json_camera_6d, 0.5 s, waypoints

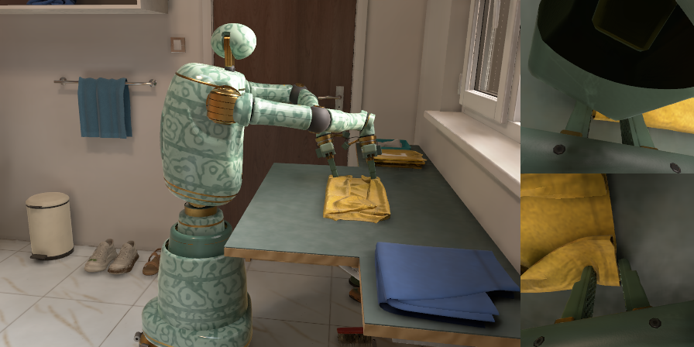R 426 11 1809, 16 99 1, 15 -3 99, 27. L 287 2 1836, 29 96 0, -16 4 -99, 28. Base. Camera 1289, 1 -97 -26
{"right": {"position": [0.426, 0.011, 1.809], "rotation": [-0.976, 0.156, 0.153, 0.150, -0.034, 0.988], "gripper": 0.027}, "left": {"position": [0.287, 0.002, 1.836], "rotation": [0.944, -0.286, -0.166, -0.160, 0.044, -0.986], "gripper": 0.028}, "base": [0.000, 0.000, 0.000]}

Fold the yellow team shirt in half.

{"right": {"position": [0.426, 0.014, 1.801], "rotation": [-0.979, 0.154, 0.131, 0.144, 0.077, 0.986], "gripper": 0.017}, "left": {"position": [0.285, 0.006, 1.829], "rotation": [0.950, -0.285, -0.127, -0.153, -0.069, -0.986], "gripper": 0.017}, "base": [0.000, 0.000, -0.001]}
